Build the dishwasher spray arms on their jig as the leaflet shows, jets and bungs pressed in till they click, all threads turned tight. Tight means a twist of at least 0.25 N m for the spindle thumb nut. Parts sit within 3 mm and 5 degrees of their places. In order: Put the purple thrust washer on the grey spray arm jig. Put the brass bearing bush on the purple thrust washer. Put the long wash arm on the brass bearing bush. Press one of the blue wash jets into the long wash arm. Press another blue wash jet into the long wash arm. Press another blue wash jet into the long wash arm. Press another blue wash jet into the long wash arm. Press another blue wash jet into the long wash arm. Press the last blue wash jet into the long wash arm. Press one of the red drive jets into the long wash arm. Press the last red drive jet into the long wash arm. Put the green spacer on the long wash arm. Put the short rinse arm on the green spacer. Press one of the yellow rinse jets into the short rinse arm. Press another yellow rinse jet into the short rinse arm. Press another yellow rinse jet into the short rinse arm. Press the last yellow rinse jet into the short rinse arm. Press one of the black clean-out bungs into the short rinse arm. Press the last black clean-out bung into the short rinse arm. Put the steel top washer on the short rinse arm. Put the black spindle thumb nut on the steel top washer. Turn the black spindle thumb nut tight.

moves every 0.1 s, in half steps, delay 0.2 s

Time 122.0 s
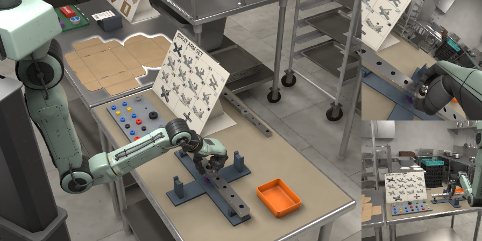C538 R509798557499600501588501547034t520527648i531580650m509581650r487552567e404761517

R499496503
R502498504
R502496504
R503494501
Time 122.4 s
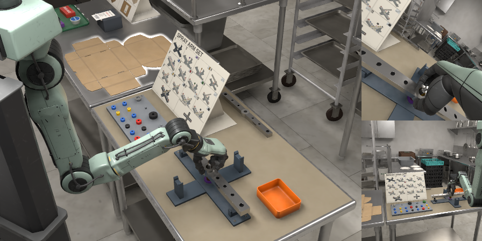C538 R509798557498600500588501547034t520527648i531580650m509581650r487552567e405761517

R502496499
R499500498t506534489
R499504498
R500504500
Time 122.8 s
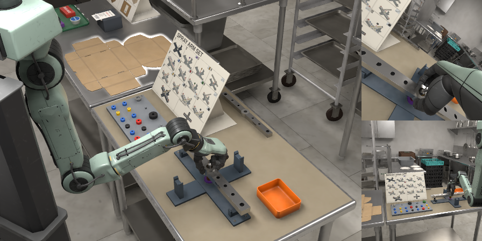C538 R509798558498600500588501547034t520527649i531580650m509581650r487552567e405761517

R500504500
R500504500
R500504500498500501500
R500504500
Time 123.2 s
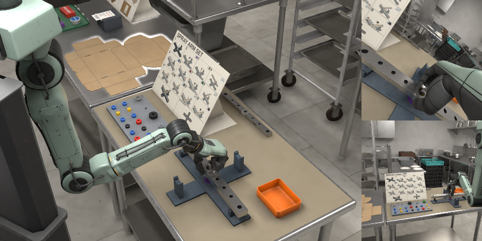C538 R509800558498600500588501547034t521527649i531580650m509580650r487552567e405761517

R500504500499500503500
R500504500497500504500
R500504500t503534489
R500504500498500501500
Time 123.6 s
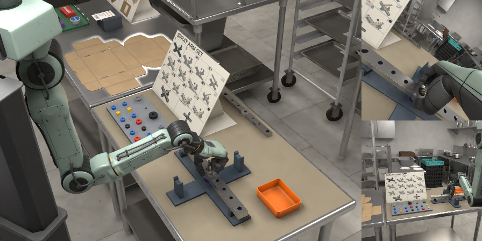C538 R509802558497600499588503547034t521527649i531580650m509580650r487552567e406761517

R500504500498500501500
R500502500498500501500
R498504501498500501500
R498504501496500502500
